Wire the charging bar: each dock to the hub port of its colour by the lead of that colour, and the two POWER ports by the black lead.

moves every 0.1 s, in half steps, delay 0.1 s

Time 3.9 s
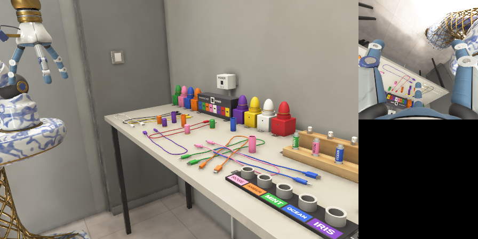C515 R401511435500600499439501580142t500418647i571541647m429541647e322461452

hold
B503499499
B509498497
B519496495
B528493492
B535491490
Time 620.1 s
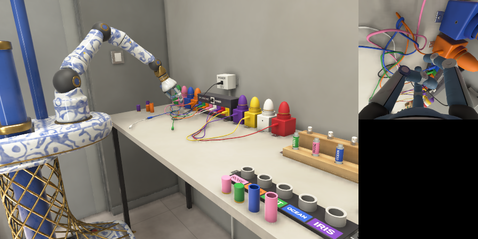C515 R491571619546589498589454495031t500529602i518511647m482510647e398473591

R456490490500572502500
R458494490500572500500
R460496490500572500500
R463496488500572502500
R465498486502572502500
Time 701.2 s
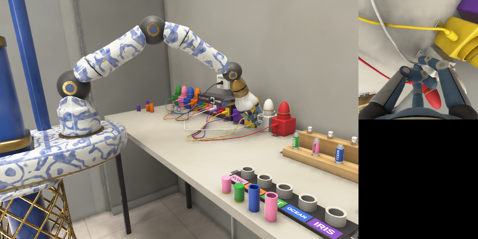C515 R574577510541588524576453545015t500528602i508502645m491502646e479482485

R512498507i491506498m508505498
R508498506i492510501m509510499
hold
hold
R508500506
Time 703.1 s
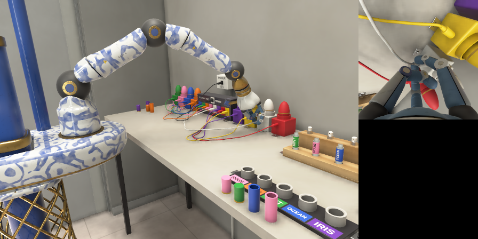C515 R577577511541588523576453545016t500529602i508494641m491495641e480484486

R527500519
R529500521
R529500519
R531498522
hold
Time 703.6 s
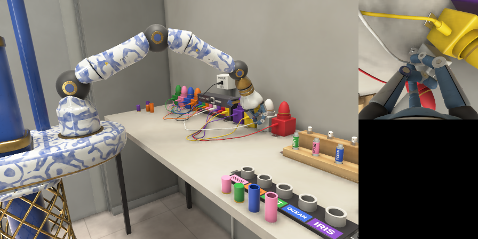C515 R580577513540589523577454545026t500529602i508485638m492486637e482489488

R523498517
hold
hold
R504498504
R486498493
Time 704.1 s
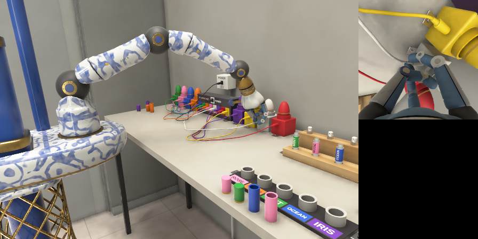C515 R581577513540589523577454545030t500529602i509482636m492482636e482489488

R475498487
R471498485
R481498489i485503493m516503492
R488496495i484497490m517497490
hold
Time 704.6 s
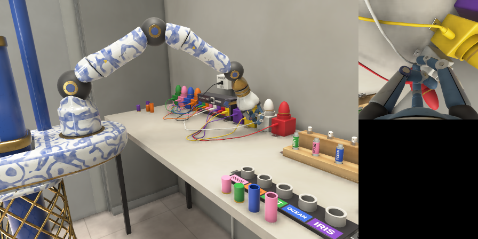C515 R576577511541588524576452545014t500529602i508500644m492500643e479483486

Ri484495490
Ri506504500m495504500
Ri511506499m489506499
Ri511506499m489506499
Ri513508500m487507500
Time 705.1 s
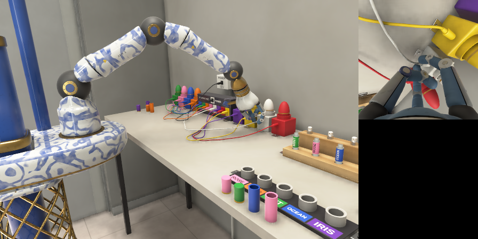C515 R575577510541588524576453545025t500529602i516504643m484505642e479482485

Ri506506503m494506503
Ri501504503m499504503
R500500500i497502502m503502503
Ri496500502
Ri498500501
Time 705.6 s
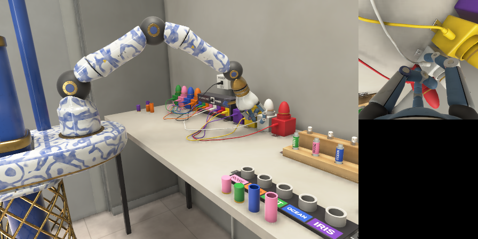C515 R575577510541588524576453545034t500529602i520511646m480511646e479482485

hold
Ri499500500
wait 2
R479490487500502502500
R455480472500504504500m501500501
R430462451498508506500
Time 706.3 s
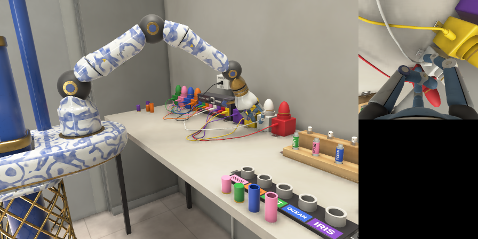C515 R571575508540589523577454544032t500529602i518510647m481511646e476477484

R417452438493514512500
R409450428493518516500e436426503
R410456424493520518500e438438503
R410460420493522520500
R410462420493522522500
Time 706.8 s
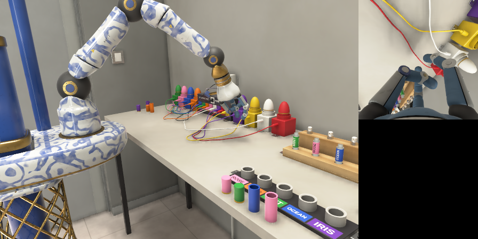C515 R547564489532594512588465533031t500529602i518510647m482511647e460459482

R410464420493522524500
R410466420493522524500
R410468420495522524500
R410470418495522522500
R408470415497522522500
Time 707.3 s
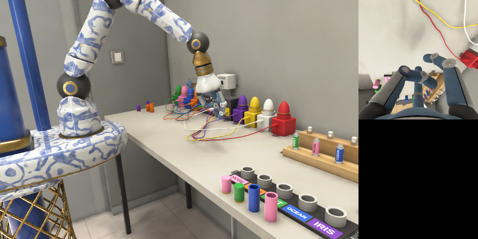C515 R523555467516599503597484517031t500529602i518510647m482511647e446450479

R410472416497522522500
R410478416497518520500
R414486422499514516500
R433492441499510512500
R456498460
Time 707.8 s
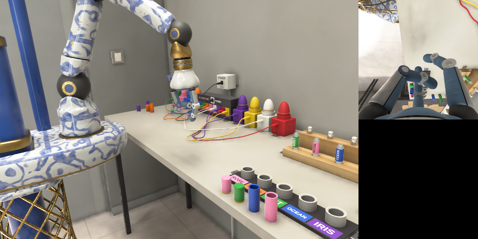C515 R501550447502600501600498502031t500529602i518510647m482511647e436445474

R479500479498502504500
hold
hold
hold
R500500500 B500496500
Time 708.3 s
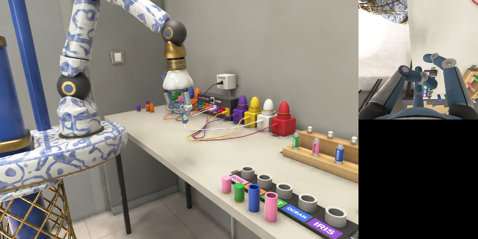C515 R498550445501600500600499502031t500529602i518510647m482511647e435445473

B501486501
B503473502
B504463503
B504460503
B504466503
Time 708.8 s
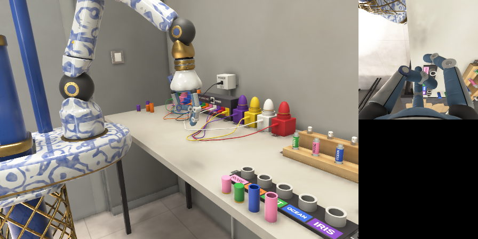C515 R507551434501600500600499502031t500529602i518510647m482511647e443445462

B503477502
hold
hold
hold
hold
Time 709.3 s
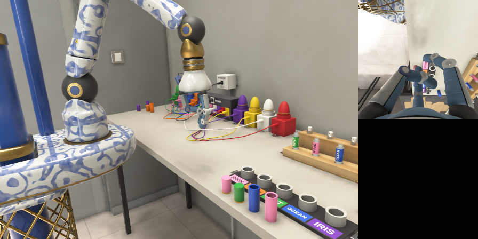C515 R510550430501600500600499503031t500529602i518510647m482511647e447445457

hold
hold
Rt500498506i505503500m495503500
Rt500487526i513507500m487507500
Rt500473537i512507500
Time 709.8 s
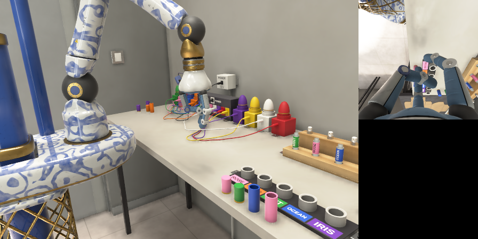C515 R510550430501600500600499503036t500526611i522513647m478513647e447445457

Rt500471530
Rt500472517
Rt500474509
Rt500474506
Rt500474504
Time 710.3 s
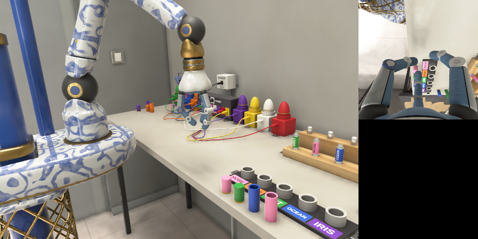C515 R510550430501600500600499503041t500486644i531518647m469518647e447445457

hold
hold
hold
hold
R507518488
R515536471
